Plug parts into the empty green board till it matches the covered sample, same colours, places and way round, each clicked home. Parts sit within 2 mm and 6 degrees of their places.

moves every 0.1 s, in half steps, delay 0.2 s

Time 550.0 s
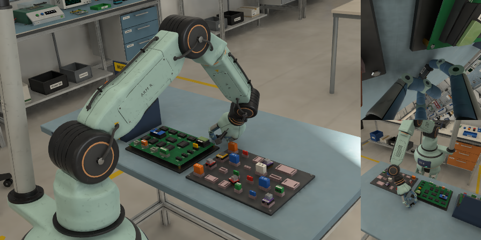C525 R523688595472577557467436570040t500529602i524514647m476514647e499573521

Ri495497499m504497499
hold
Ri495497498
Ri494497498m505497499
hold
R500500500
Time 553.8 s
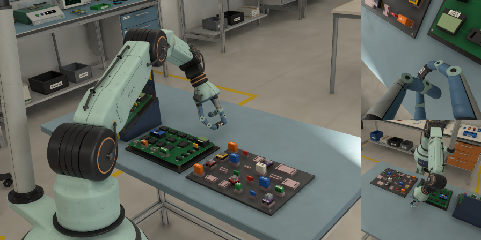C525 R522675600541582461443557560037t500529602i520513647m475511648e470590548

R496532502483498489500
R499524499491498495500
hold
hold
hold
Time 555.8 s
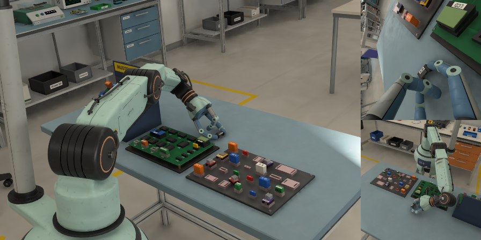C525 R521684600558562447450579536037t500529602i520513647m475510648e464616554

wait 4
Ri502501500m497502500
Rm498501499
Ri502502499m498502499
Ri502502500m497503500
Ri502503499m496504501
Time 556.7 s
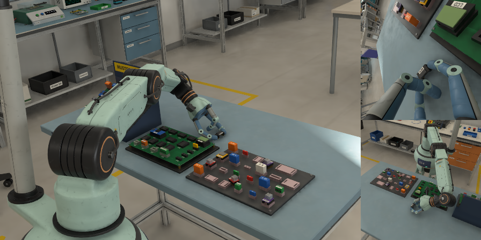C525 R521684600558562447450579537039t500529602i522513647m473510647e464616554

Ri502503500m495505502
Ri503504500m495506501
Ri504504501m496507501
Ri505504502
Ri506504501m496507501
Ri506504501
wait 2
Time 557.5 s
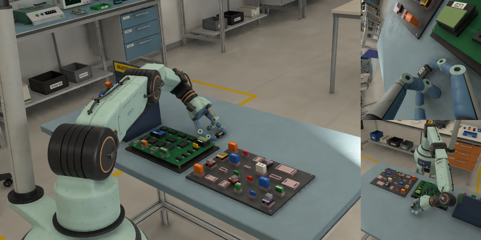C525 R521683600558562447450579537045t500529602i527515646m470513647e464616554

R500500500
R500496500
R500486500i502502501m499500501
R500476500m500497501
R500468500m500498500
R500466500m500502500
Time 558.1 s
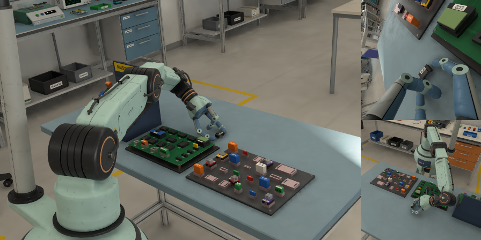C525 R521681600558562447450579537050t500529602i530518647m468515648e464613554

R500472500i500499499m500504499
R500478500
R500490500m500502499
Ri501500500
hold
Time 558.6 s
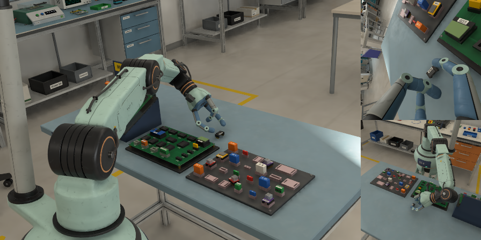C525 R521674600558562447450579537050t500529602i530518647m469517647e464608554

hold
R500492500
R500486500
R500486500503500503500
R501492499507500510500
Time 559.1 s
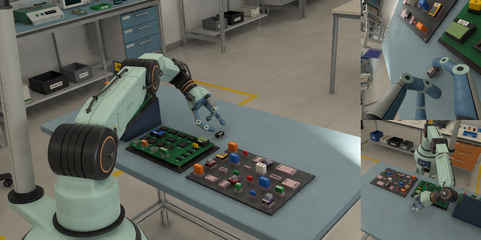C525 R521673601558562447450579537051t500529602i531518647m469518647e464607554

R503494500515500516500
R503496500521500525500
R503496497525498532500
R503496497530498536500
R504496498533500538500
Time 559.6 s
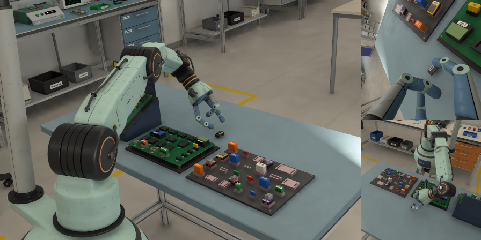C525 R521672601549575456440566545051t500529602i531518647m469518647e468592549

R504498498533500538500
R504498498533500538500
R506496497533500538500
R506498497528498534500
R504500498525498529500
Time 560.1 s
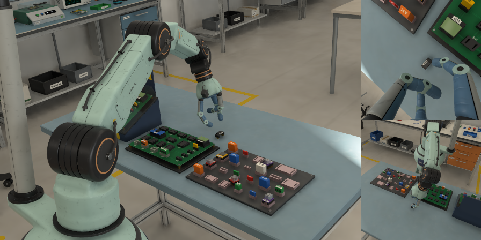C525 R521672601518597482423526559051t500529602i531518647m469518647e477576538

R503502500519500521500
R503504500510500512500
R500504500504500507500
hold
hold
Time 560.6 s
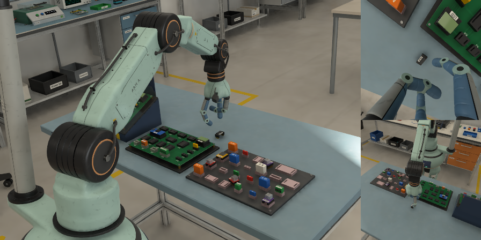C525 R521672601499600499421500561051t500529602i531518647m469518647e482572534

hold
hold
Rt500497507i502502501m498501501
Rt500482528i512507503m489507503
Rt500445546i526515503m475515503
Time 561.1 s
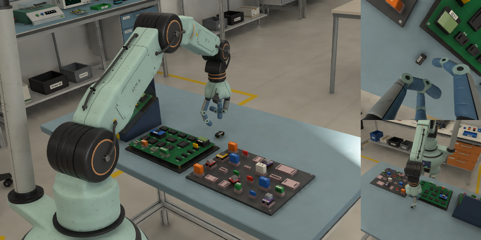C525 R521672601498600499421499561051t500528604i531518647m468518647e482572534

Rt500404537i533519500m467519500
Rt500418516i528516496m472516496
Rt500448497i516509496
Rt500478494m493504498
hold
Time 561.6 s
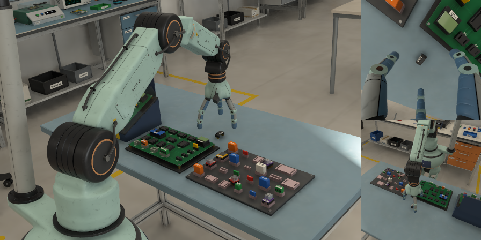C525 R521672601498600499421499561138t500428650i569540647m432539647e482572534

hold
R501496501
R501490501
R503492503
R502498504
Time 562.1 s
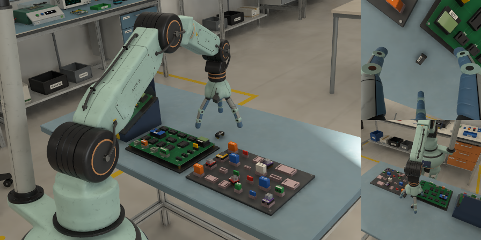C525 R521671601498600499421499561142t500418647i571541647m429541647e482572533

R502502504
hold
hold
hold
hold
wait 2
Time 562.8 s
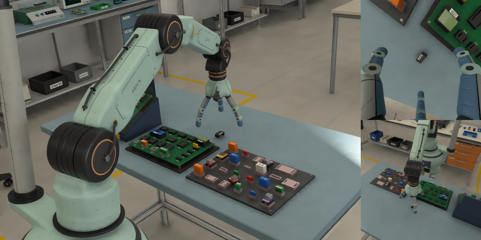C525 R522671602498600499421499561142t500418647i571541647m429541647e482573534

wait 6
R500498500500508500500t500512500i490494500m510494500
R500498500500520500500
R500502500500538500500t500510499i491495499m508495499
R500510500501552499500t500507499i491495499m508495499
R500524500501558499500t500506500i490495500m509495500
R500532500501558499500t500506500i490494500m510495500
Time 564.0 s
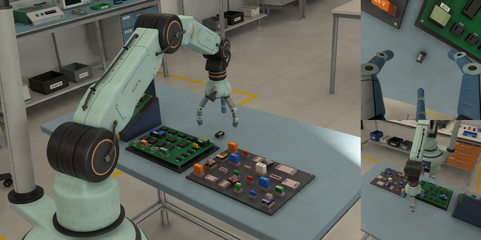C525 R522672602499600500440500580119t500432646i558533647m441534647e482573534

R500532500500544500500t500506500i490494500m510495500
R500522500500526500500t500507500i490494500m510494500
R500512500500512500500t500508500i490494500m510494500
Rt500508500i490494495m510494497
Rt500509500i490494491m510494493
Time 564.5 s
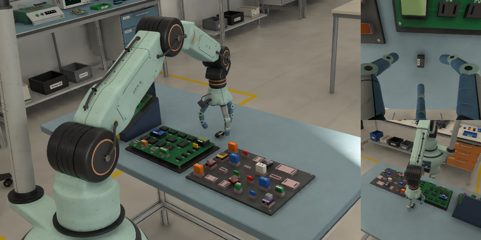C525 R522678602499600500470500595088t500443647i542524647m457525647e483576535

Rt500508500i488493487m510494489
Rt500511497i490494491m511494489
Rt500512492i490495495m510494493
Rt500512489i496498498m509495496
Rt500512490i495497500m503498499
